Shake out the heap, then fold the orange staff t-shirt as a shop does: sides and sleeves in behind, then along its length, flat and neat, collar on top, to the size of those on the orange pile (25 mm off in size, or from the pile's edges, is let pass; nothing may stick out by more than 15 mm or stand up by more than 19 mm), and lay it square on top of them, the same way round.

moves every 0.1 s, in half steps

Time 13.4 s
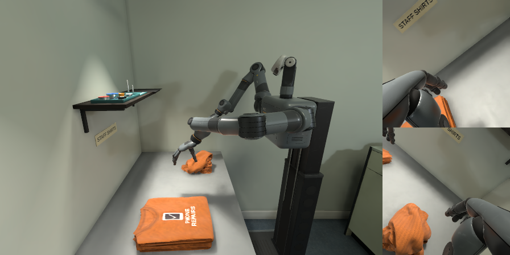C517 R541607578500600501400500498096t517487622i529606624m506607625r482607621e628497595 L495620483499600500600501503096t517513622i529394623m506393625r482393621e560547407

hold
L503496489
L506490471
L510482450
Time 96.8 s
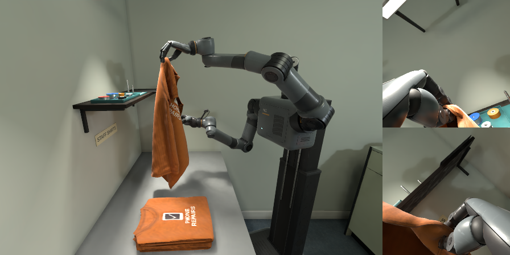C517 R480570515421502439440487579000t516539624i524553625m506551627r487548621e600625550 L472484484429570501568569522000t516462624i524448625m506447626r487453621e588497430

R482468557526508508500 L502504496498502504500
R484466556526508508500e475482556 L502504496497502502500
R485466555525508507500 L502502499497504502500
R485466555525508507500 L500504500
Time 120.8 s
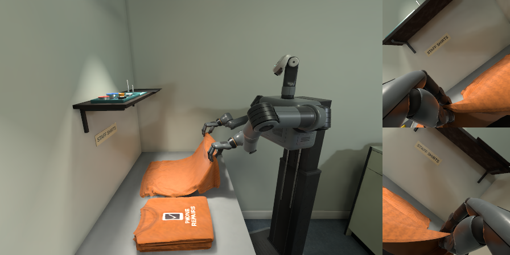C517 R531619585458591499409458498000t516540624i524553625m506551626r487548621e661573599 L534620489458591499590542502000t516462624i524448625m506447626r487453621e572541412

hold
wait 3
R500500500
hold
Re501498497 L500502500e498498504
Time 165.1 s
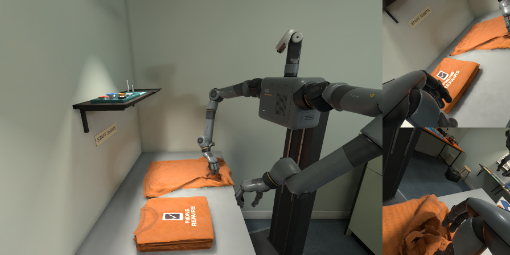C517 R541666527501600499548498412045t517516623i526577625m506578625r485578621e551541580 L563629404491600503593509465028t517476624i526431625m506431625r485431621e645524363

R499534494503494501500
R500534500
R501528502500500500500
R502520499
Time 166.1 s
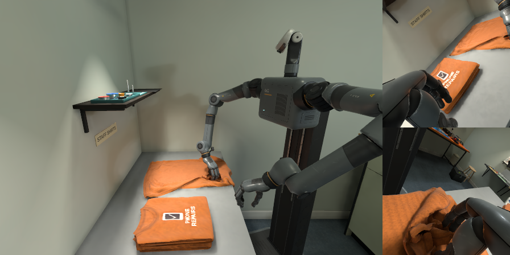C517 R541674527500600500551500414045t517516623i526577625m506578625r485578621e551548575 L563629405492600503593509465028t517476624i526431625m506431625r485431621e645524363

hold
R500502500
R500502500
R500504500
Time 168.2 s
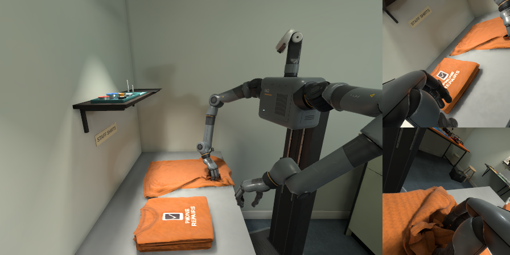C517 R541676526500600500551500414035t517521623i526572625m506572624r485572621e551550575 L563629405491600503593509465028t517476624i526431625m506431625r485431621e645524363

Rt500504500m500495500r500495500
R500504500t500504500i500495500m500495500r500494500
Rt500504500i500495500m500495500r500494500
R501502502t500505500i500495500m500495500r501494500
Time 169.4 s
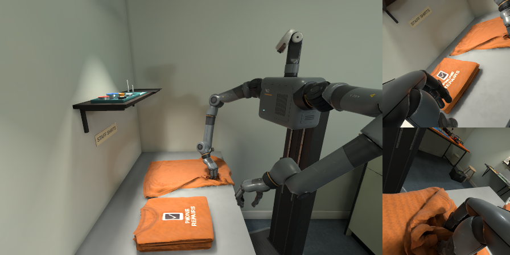C517 R541675526500600500551500414006t516533624i524555626m506555625r487551621e551550575 L563629405491600503593509465028t517476624i526431625m506431625r485431621e645524363

Rt501508499i499492498m500494499r500497500
R499502503t501502499m500494499
Rt501513496i499492497m500497498
Rt503523492i499487495m500494497
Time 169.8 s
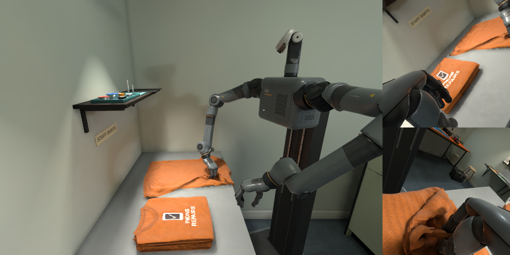C517 R541675527500600500551500414000t516535624i524551625m506551625r487548621e551550575 L563629405491600503593509465028t517476624i526431625m506431625r485431621e645524363

Rt504532487i499483492m500492495
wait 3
R500504500
hold
hold
R500496500
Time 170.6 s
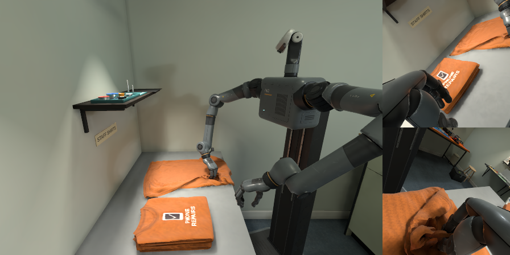C517 R541675527500600500551500414000t516536624i524551625m506552625r487548621e551550575 L563629405491600503593509465028t517476624i526431625m506431625r485431621e645524363

R500488500499500498500
R499482503496500498500
R499476503
R501474502495500499500
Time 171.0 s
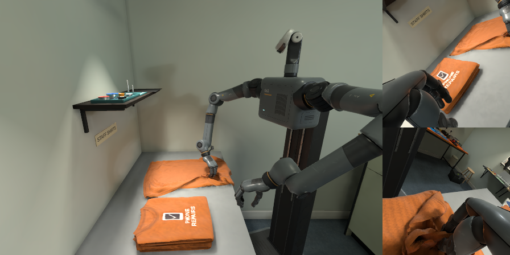C517 R541671527501600498551498414000t516536624i524551625m506552625r487548621e551547577 L563629405492600503593509465028t517476624i526431625m506431625r485431621e645524363

R500476504495500499500
R501480506493502495500
R498480508492506493500
R498482513490508494500
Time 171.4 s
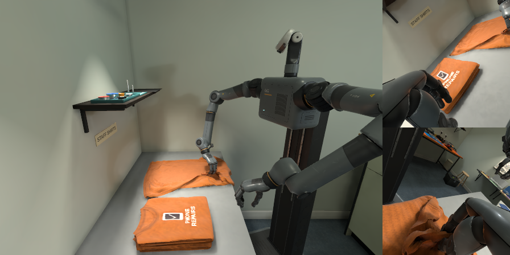C517 R541666528505600492548491413000t516536624i524551625m506552625r487548621e552544580 L563629405492600503593509465028t517476624i526431625m506431625r485431621e645524363

R496482516487510494500
R498484520487510494500
R496486521490510494500
R497490515493508495500
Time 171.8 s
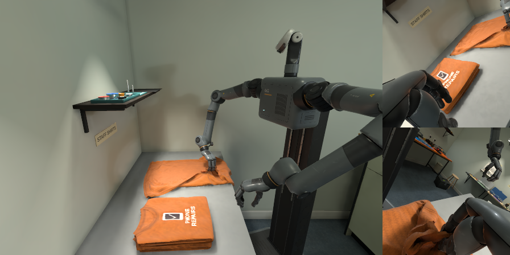C517 R540663532508598483541481411000t516536624i524551625m506552625r487548621e556544585 L563629405492600503593509465028t517476624i526431625m506431625r485431621e645524363

R497494511495504499500
R499496505497502499500
R499498503
hold
hold
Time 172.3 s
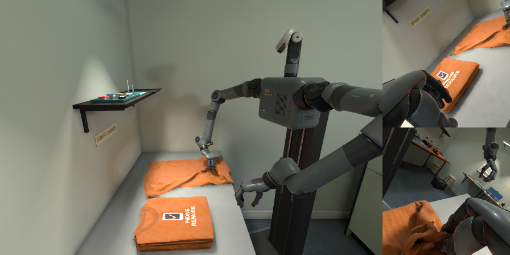C517 R540662533508598481539480410000t516536624i524551625m506552625r487548621e557544586 L563629405492600503593509465028t517476624i526431625m506431625r485431621e645524363

hold
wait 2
R502500492503500501500
R503502482506500503500
R504506475509500504500
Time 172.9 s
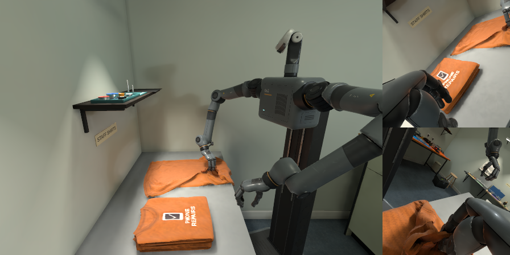C517 R540663531507599485540483410000t516536624i524551625m506552625r487548621e556543586 L563629405492600503593509465028t517476624i526431625m506431625r485431621e645524363

R505508469510500506500
R505510472513502506500
R506512478512502505500
R504516484509502504500
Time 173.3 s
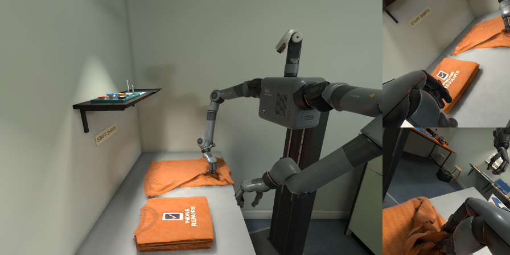C517 R541665525503600493539492408000t516536624i524551625m506552625r487548621e554543583 L563629404492600503593509465028t517476624i526431625m506431625r485431621e645524363

R505522485509502504500
R505524488507504505500
R501524490506504503500
R501520495505502501500
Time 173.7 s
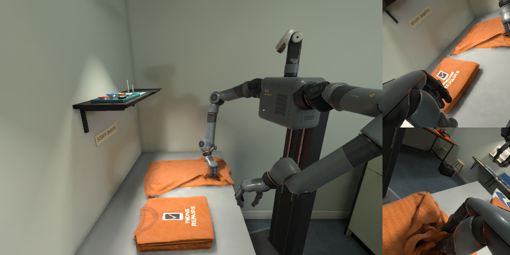C517 R542671523501600498537498407000t516536624i524551625m506552625r487548621e553546580 L563629405492600503593509465028t517476624i526431625m506431625r485431621e645524363

R503514498504502502500
R502508499
hold
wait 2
Rt504528488i499484493m500492496r500501500
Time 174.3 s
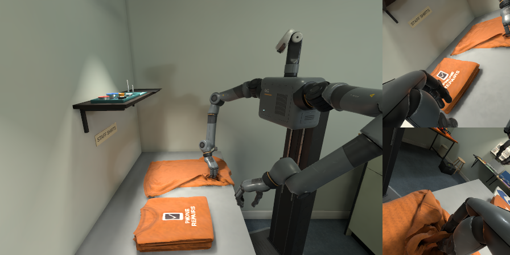C517 R542672523500600500537500407000t516536624i524551625m506552625r487548621e553548580 L563629405492600503593509465028t517476624i526431625m506431625r485431621e645524363

Rt503516494i500494497m500499498r499507501
Rt502500498i501509500m500509499r499517502
Rt501492500i501515500m500510500r498517500
Rt501489500i501515499m500513500r499513500
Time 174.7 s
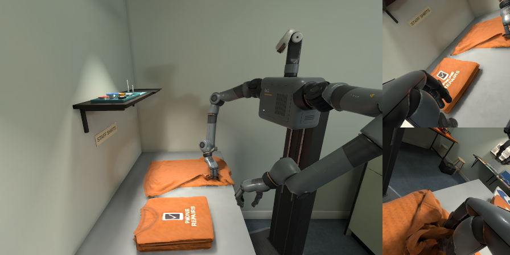C517 R542672523500600500537500407006t517536623i524558625m506559624r486561622e553548580 L563629405492600503593509465028t517476624i526431625m506431625r485431621e645524363

Rt500490501r500505499
Rt500496500i500503500m500504500
hold
hold
hold
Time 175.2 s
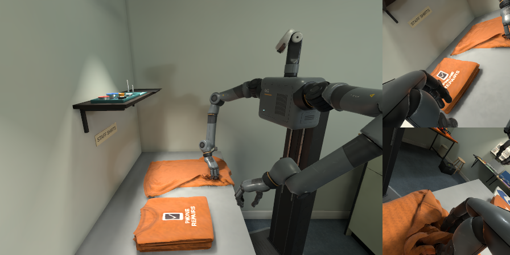C517 R542672523500600500537500407023t517527623i525566625m506566625r486566621e553548580 L563629405492600503593509465028t517476624i526431625m506431625r485431621e645524363

R500492500
R500482500500502500500
R499472503502504499500
R499466505502504499500
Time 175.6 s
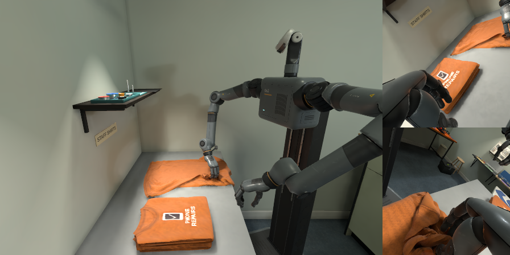C517 R542669523500600500535500406023t517527623i525566625m506566625r486566621e553544581 L563629405492600503593509465028t517476624i526431625m506431625r485431621e645524363

R500464507497504499500
R502466511495506499500
R502468515492508498500
R499470519489510497500
